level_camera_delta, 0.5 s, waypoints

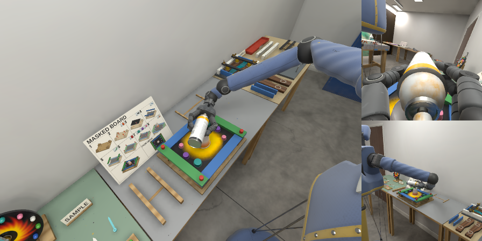R 51 669 538, -33 -3 -94, -93 -18 33, 59, tips 0 -42 177, 15 40 178, -15 38 178. Base. Camera 1773, -5 74 67, 100 7 0

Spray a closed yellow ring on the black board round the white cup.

R503492510512500501485t500512497i500491498m500492498 B500500500
